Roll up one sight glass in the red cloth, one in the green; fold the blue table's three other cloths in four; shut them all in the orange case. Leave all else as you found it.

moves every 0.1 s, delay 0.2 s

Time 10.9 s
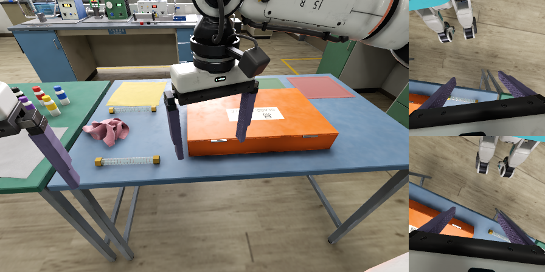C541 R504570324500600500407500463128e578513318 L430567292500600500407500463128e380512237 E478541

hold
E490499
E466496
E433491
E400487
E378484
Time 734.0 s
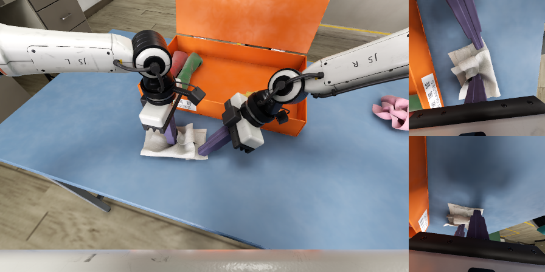C555 R498611316439579494509499400000e593512295 L477613326500600500475500403000e409529299 E500555

L492503499
L491503499
L491503499
L491502499
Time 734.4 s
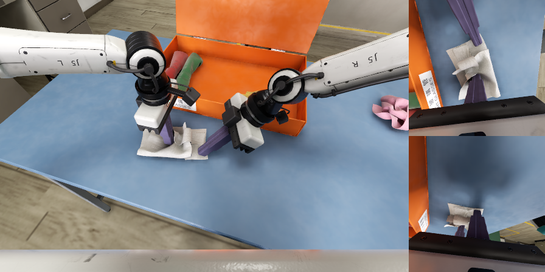C555 R498611316439579494509500400000e593512296 L474613326500600500475500403000e406529298 E500555

L490502499
L491502499
L491502499
L491502499
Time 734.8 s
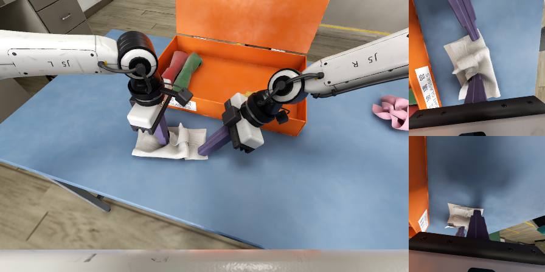C555 R498611316439579494509500400000e593512295 L471613326500600500475500403000e404529297 E500555

L491502499
L491503499
L491502499
L491502499
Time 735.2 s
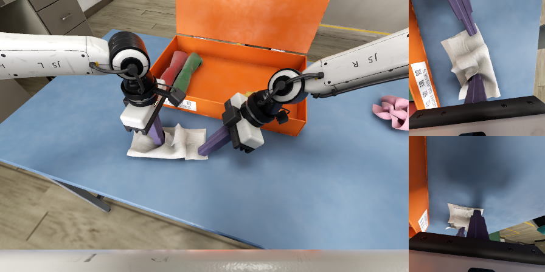C555 R498611316439579494509500400000e593512295 L468613326500600500475500403000e401529295 E500555

L491502499
L491502499
L491502499
L492503499
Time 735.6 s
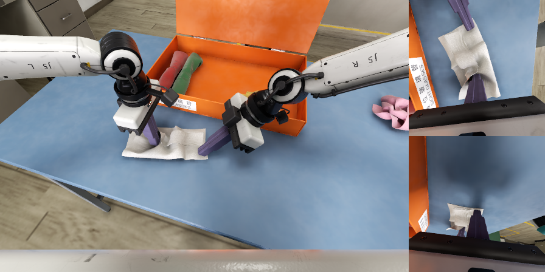C555 R498611316439579494509500400000e593512295 L464613325500600500475500403000e398529293 E500555

L492503499
L492503499
L493502499
L495502499
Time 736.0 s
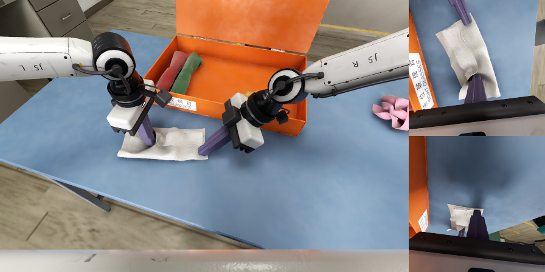C555 R498611316439579494509500400000e593512296 L462613325500600500475501403000e396529292 E500555

hold
L498502500
hold
hold
L499500500500501500500
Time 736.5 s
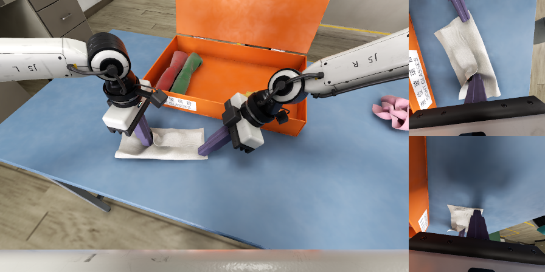C555 R498611316439579494509500400000e593512296 L460613325500600500474500403000e395529291 E500555

L498499499
L497495499500502501500
L497491498499504501500
L498489498499506500500
L498488498500508500510
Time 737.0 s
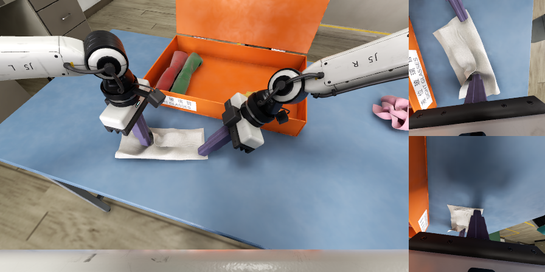C555 R498611316439579494509499400000e593512295 L459611324500600500471500404000e394528291 E500555

L498488499500510500506
L498489500500512500507
L499491501500515500500
L500491501500516500508
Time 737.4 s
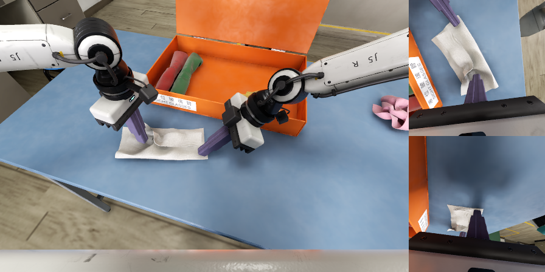C555 R498611316439579494509499400000e593512295 L458606324500600500459500409000e393526290 E500555

L500491501500517500500
L499492502500517500503
L500493502500517500500
L500494502500516499504
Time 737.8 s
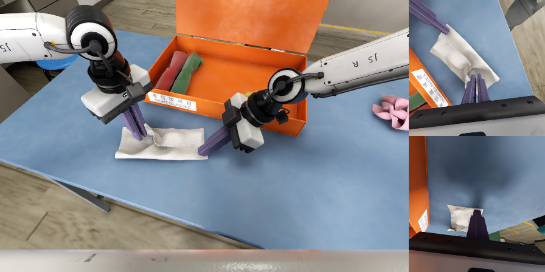C555 R498611316439579494509499400000e593512295 L458602324500600500438500422008e392525289 E500555

L501495502500516498500
L501497503500516497503
L502499504501516496500
L502501504501516495503
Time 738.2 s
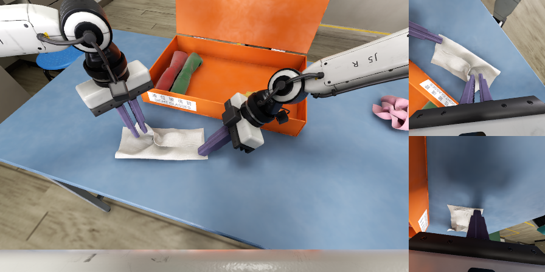C555 R498611316439579494509499400000e593512295 L458600325503600500419502442015e391525288 E500555

L502501504501516495500e495502496
L502501504501516494503e494501495
L502500504501516494500
L502501503501516495503
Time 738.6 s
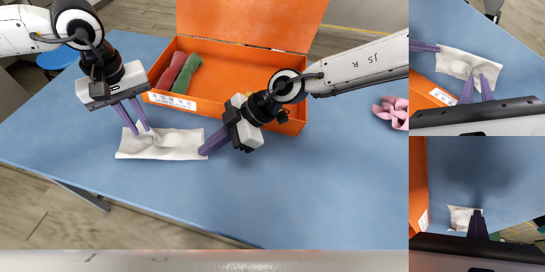C555 R498611316439579494509499400000e593512295 L459600327509600500409509461021e390526287 E500555

L503501503501516495500
L503501503501516494503
L502500504501516494500
L502500504501516495503
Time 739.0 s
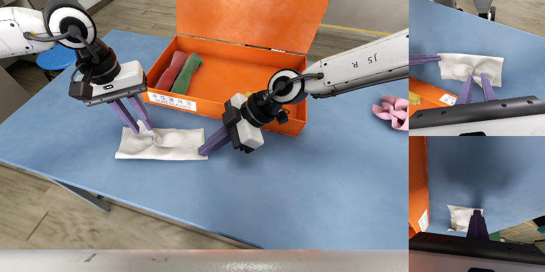C555 R498611316439579494509499400000e593512295 L460600328518598498403517484027e388528286 E500555

L502500503501516495500
L502501503501516495500
L501501503501514495500
L502500502501511496500
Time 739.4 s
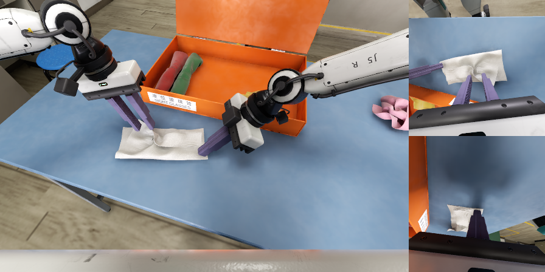C555 R498611316439579494509499400000e593512295 L461600330525597494404525508030e387530285 E500555

L501500501500508498500
L501501501500505499500
L500500501500502499500
L500500500
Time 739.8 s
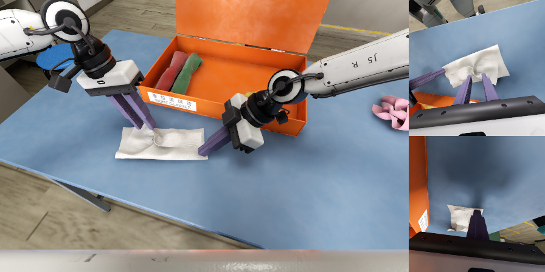C555 R498611316439579494509499400000e593512295 L461600331529595491407530523030e387532285 E500555

hold
hold
L500501500500500500496
L501502499500500500494
L502504499
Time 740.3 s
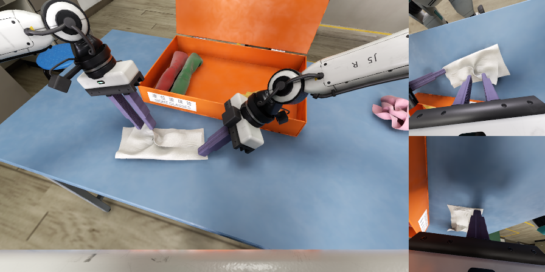C555 R498611316439579494509499400000e593512295 L462601331529595491408531524030e387533285 E500555

L503505498501500500500
L504507498
L504508498
L504509498
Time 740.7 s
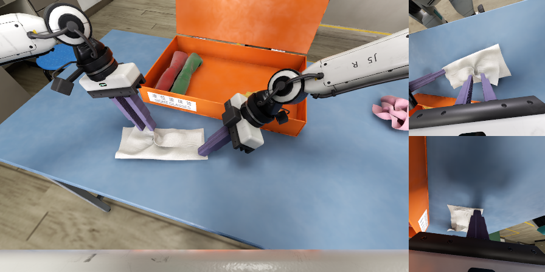C555 R498611316439579494509499400000e593512295 L463602330529595491408530524024e387533285 E500555

L503509498
L503508499
L503508499
L502507500
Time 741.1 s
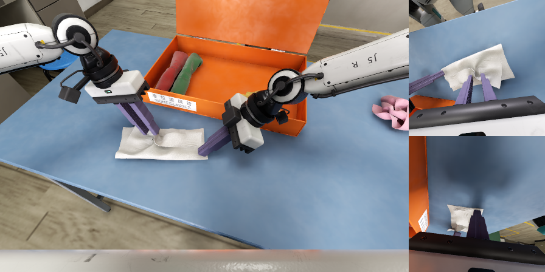C555 R498611316439579494509499400000e593512295 L464606329529595491408530524024e388535286 E500555

L501506500
L501505500
hold
L501501500
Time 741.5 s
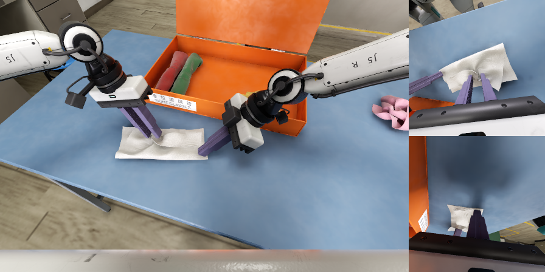C555 R498611316439579494509499400000e593512295 L465609329529595491408531524024e388536286 E500555

hold
hold
hold
L500500500500500500476
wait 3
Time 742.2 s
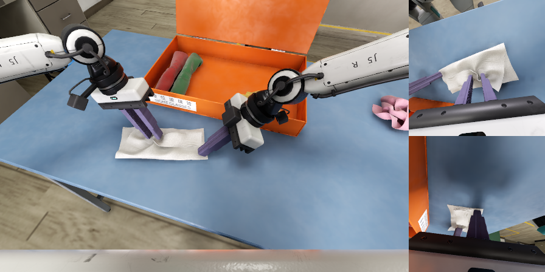C555 R498611316439579494509499400000e593512295 L465609329529595491408530524024e389536286 E500555

hold
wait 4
R500499500
R501498500 L500499500
R502495500501500500500 L500498500
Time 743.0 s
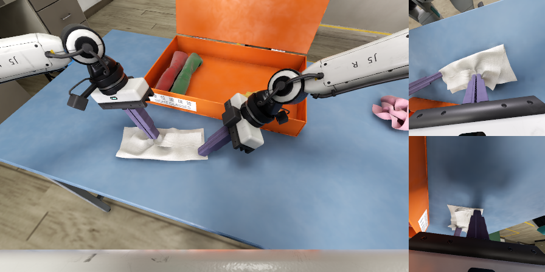C555 R498611316439579494509499400000e593512295 L465609329529595491408530524002e389536286 E500555

R502492500 L500496500500499500500
R504490501500500501500 L499494499499497501500
R506490501 L499493499499494502500e499491500
R508491500500500502500 L499491499499491504500
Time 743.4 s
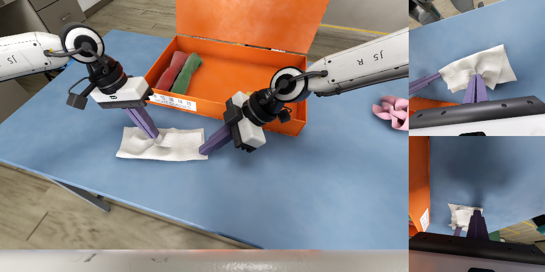C555 R499609316439579495509500400000e594510295 L465609329529595492408530524002e388536286 E500555

R509492500 L498488499498488505500
R510492501500499502500 L498487498498486506500
R510494500500499502500 L497487498498484506500
R510494500500500503500 L497486498498484506500
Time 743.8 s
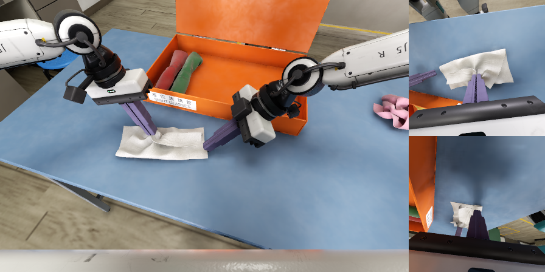C555 R502604317437578495509501400000e599509291 L464603328525596493404526511002e389531287 E500555

R510493500500500503510 L498486498498484506500
R510493501499501502508 L498486497498484506500
R510493501499501502509 L499485497498484506500
R508493501500501503500 L500483497499484505500
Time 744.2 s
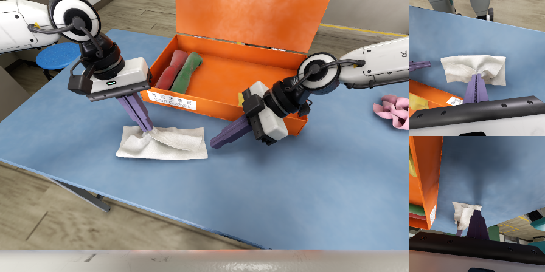C555 R507601317434575495509501400000e607511287 L463597327517599496403516484002e390525288 E500555

R508493500500502504500 L500482497499483504500
R507492500500502503506 L500481497499483503500
R507491500500502503508 L500481497499483503500
R507491501500502503500 L501481497500483504500
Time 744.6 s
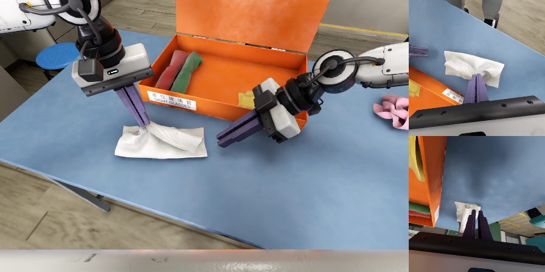C555 R511598317431572496507501400008e611513283 L463590326511599498408509463002e392522288 E500555

R508492501500502504504 L502481496500483504500
R507492501499502504500 L501482496499483504500e506483501
R507492500499502503504e512508490 L500481497499483503500e505484500
R507491501500502503500e511507489 L500479496500484503500
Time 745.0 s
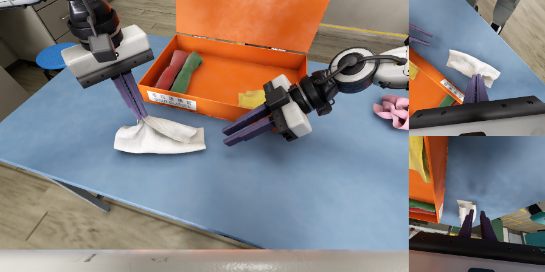C555 R514594317427568498503501400020e618515278 L463581324505600500422504438002e394514289 E500555

R507491500500502504503 L501478496501485504500
R507488500500502504500 L502475496502486506500
R506487500500502504504 L502471496502486507500
R506486500500502503500 L502468496503487507500
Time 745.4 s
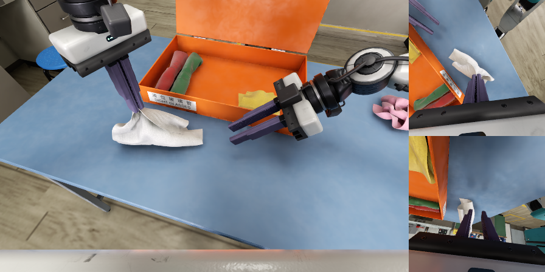C555 R517590317423564500500501400027e623518272 L464572323500600501439500421002e398508289 E500555

R506486499500502503504 L502466496503488507500
R506485499500502504500 L502465496503488508500
R506485499500502504503 L502465496503488508500e521468494
R506485500500502504500 L503466496503489508500e523460487
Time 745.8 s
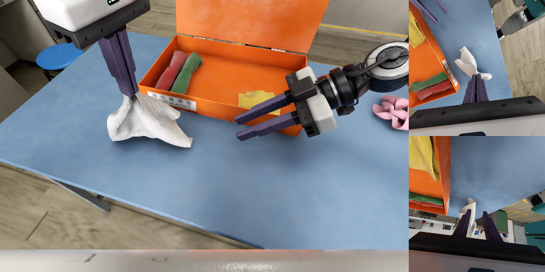C555 R520585317421561503497501400035e625518268 L464560321490599504453499412002e403501289 E500555

R505485499500502504500 L502466495503489508500e524460483
R505487499500502503500 L502469495503490507500e523466483
R504489499500502503500 L502474497503492506500e520473484
R503492500 L501482498502494504500e515481488
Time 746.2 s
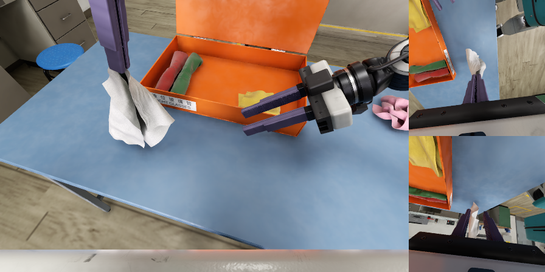C555 R522579317417556505494501400038e629519263 L465545319477597506469498405002e413486284 E500555

R502495500500501501500 L500489499501496502500e509489492
L500495500501498501500e504495496
Le501498498
hold
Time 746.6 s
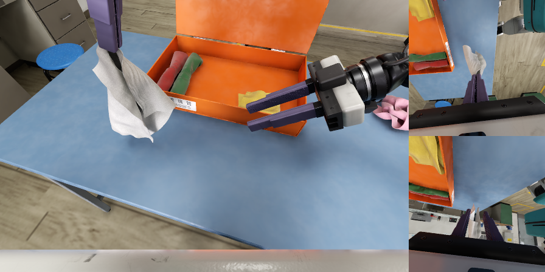C555 R524575317416553507492500400038e630520259 L466536318470595506479500402002e420477279 E500555

hold
hold
hold
hold
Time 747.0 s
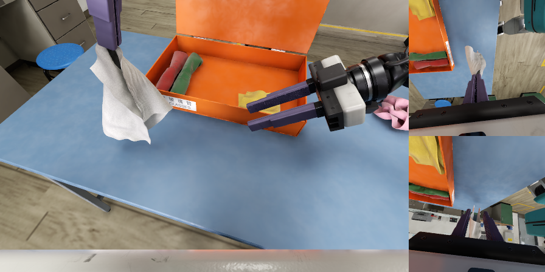C555 R524575317416553507492500400038e631520259 L466536318470595507479500402002e420476279 E500555

hold
hold
hold
hold
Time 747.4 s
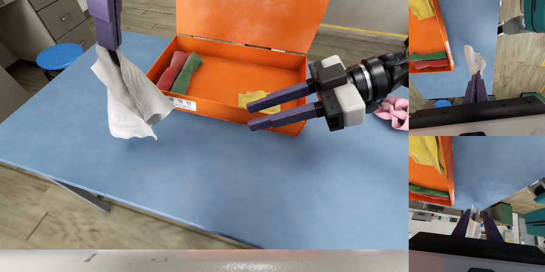C555 R524575317416553507492500400038e631520259 L466536318470595507479500402002e420476279 E500555

hold
hold
hold
hold
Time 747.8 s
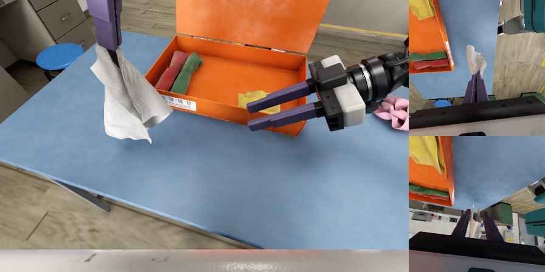C555 R524575317416553507492500400038e631520259 L466536318470595506479500402002e420476279 E500555

hold
hold
hold
hold
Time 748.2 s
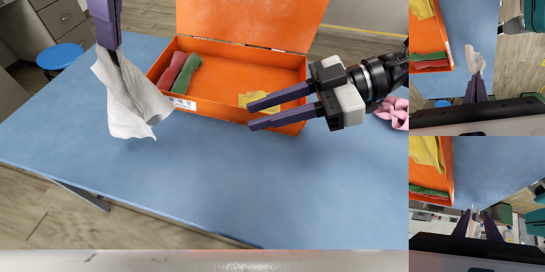C555 R524575317416553507492500400038e631520259 L466536318470595506479500402002e420476279 E500555

hold
hold
hold
hold
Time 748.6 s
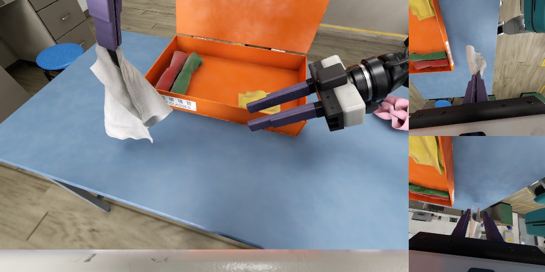C555 R524575317416553507492500400038e631520259 L466536318470595506479500402002e420476279 E500555

hold
hold
hold
hold
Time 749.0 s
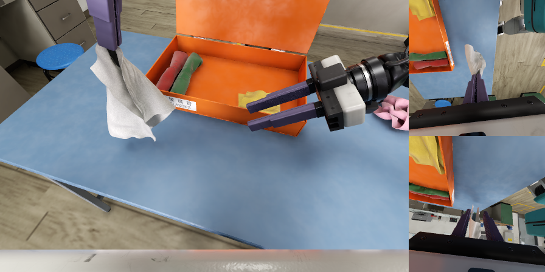C555 R524575317416553507492500400038e631520259 L466536318470595507479500402002e420476279 E500555

hold
hold
hold
hold
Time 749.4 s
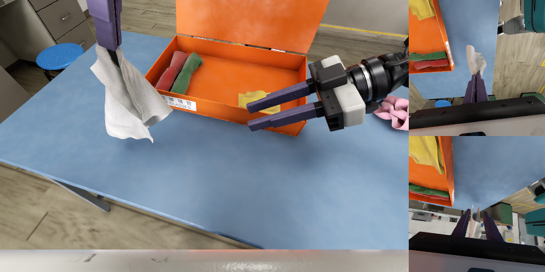C555 R524575317416553507492500400038e631520259 L466536318470595506479500402002e420476279 E500555

hold
hold
hold
R499500500500500501500 L500500500500498500500
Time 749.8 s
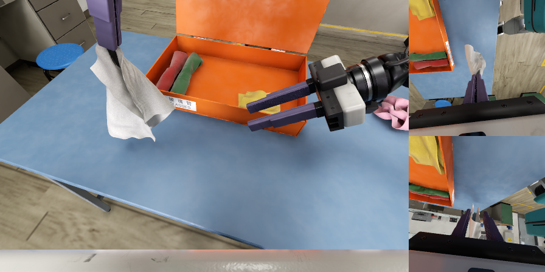C555 R524575317416553507492500400038e631520259 L466536318470595507479500402002e420476279 E500555

R497499500501501502500 L500500500500496500500e503495496
R495499500501503503500 L500500500500494500500e506492493
R493498499501503504500 L500498500500491500500
R490498498502504505500 L500498501501489499500
